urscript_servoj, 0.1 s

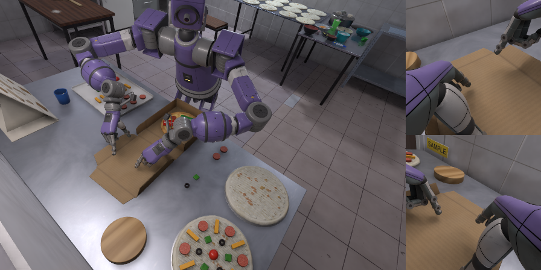R joints 102 51 -88 119 40 -54 81, 523 -73 57, 4 33 -94, 99 11 8, 69, tips 15 -11 123, 15 103 125, 6 43 74, -10 41 66. L joints 97 47 -82 106 66 -47 48, 521 55 33, -17 -33 -93, -93 37 4, 72, tips 15 12 123, 16 -105 124, 6 -43 74, -10 -40 66. Torso joints 407. Base. Camera 959 380 759, -67 -18 -72, -38 92 12
servoj([1.7741, 0.8917, -1.5389, 2.0761, 0.7038, -0.9408, 1.4111]) # right
rq_move(72) # right
set_thumb([0.015, -0.011, 0.123]) # right
set_index([0.015, 0.103, 0.125]) # right
set_middle([0.006, 0.043, 0.074]) # right
set_ring([-0.010, 0.041, 0.066]) # right
servoj([1.6851, 0.8242, -1.4282, 1.8558, 1.1445, -0.8205, 0.8408]) # left
rq_move(65) # left
set_thumb([0.015, 0.012, 0.123]) # left
set_index([0.016, -0.105, 0.124]) # left
set_middle([0.006, -0.043, 0.074]) # left
set_ring([-0.010, -0.040, 0.066]) # left
set_torso([0.407])
set_base([0.000, 0.000, 0.0000])

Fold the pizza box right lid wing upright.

servoj([1.7550, 1.0161, -1.5618, 2.0311, 0.7183, -0.7411, 1.2036]) # right
rq_move(70) # right
set_thumb([0.015, -0.012, 0.123]) # right
set_index([0.015, 0.105, 0.124]) # right
set_middle([0.006, 0.044, 0.074]) # right
servoj([1.6384, 0.8046, -1.4525, 1.8206, 1.0904, -0.7679, 0.8462]) # left
rq_move(64) # left
set_index([0.015, -0.106, 0.124]) # left
set_middle([0.006, -0.043, 0.075]) # left
set_base([0.000, 0.000, 0.0001])
